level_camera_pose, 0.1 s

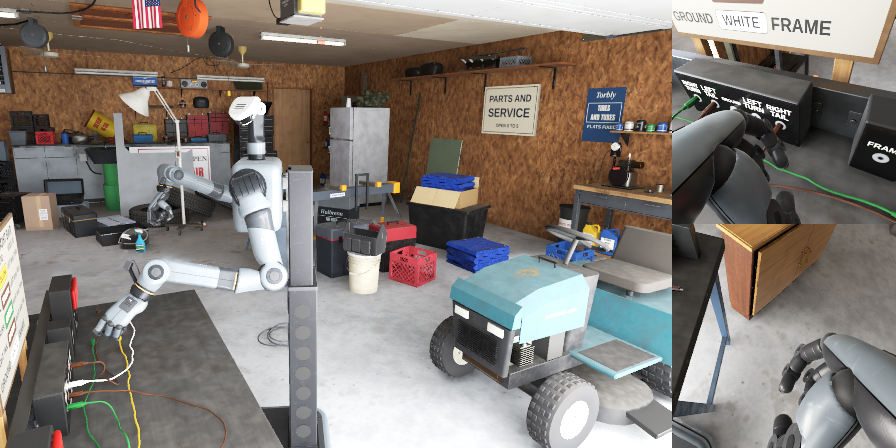R -733 471 1925, 43 89 -17, -90 43 -7, 11, tips 17 27 107, 26 65 109, 6 44 75, -13 40 67. L -638 621 1211, -42 86 27, 32 -14 94, 11, tips 17 -27 107, 26 -66 109, 6 -44 75, -13 -40 67. Base. Camera 1597, 0 24 97, 100 -1 0
R317618731543589483410543493011t500500500i500500500m500500500r500500500 L341655553458586527532486594011t500500500i500500500m500500500r500500500 B500500500

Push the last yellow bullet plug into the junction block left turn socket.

Rt499500500 L337658563463587533546487588012i500500501r500500499
